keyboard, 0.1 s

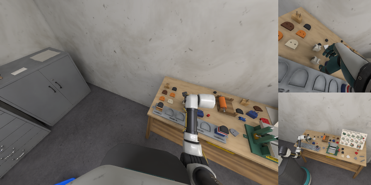R 383 590 376, 0 100 0, 52 0 85, 39, tips 15 20 124, 21 74 125, 4 74 125, -12 75 122, -28 77 109. Base. Camera 687, 0 76 65, 100 1 0

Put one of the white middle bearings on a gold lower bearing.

> a2 f14 w4 e1
